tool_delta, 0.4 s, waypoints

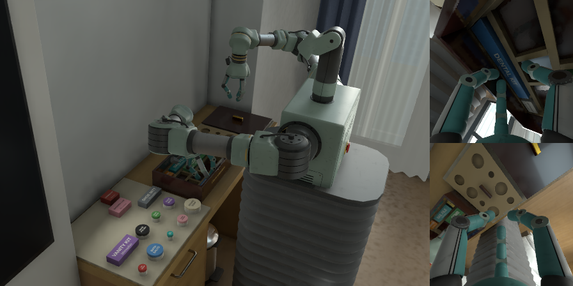R 124 758 1603, 0 100 0, 100 0 -9, 26, tips 0 -21 147, 18 10 147, -18 10 147. L 22 935 1292, 46 87 -21, -78 50 38, 33, tips 0 47 147, 12 -6 147, -11 -7 147. Base. Camera 985, 3 52 85, 100 -5 0

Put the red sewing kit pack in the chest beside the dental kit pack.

R500500500500500500501t500499500i500500500m500500500 L518499449496500490501t500502499i500500500m500500500 B500500500
